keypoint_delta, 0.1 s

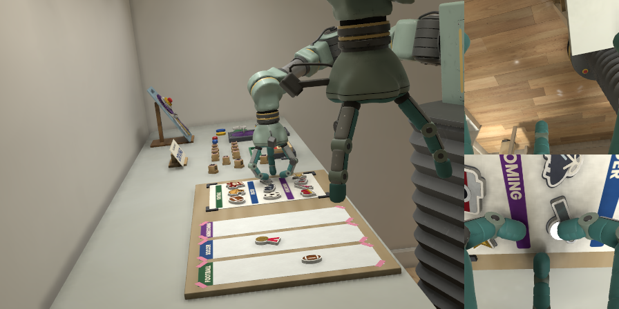R 66 408 1480, 0 100 0, -87 0 50, 35, tips 0 -25 132, 22 12 132, -22 13 132. L 150 194 680, 0 100 0, -33 0 95, 142, tips 0 82 147, 71 -41 147, -71 -41 147. Base. Camera 1251, -3 22 98, 99 11 0

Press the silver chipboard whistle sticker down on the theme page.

R501507500504500498496501502t500501500i500500500m500500500 L500500500499500500499501500 B500500500
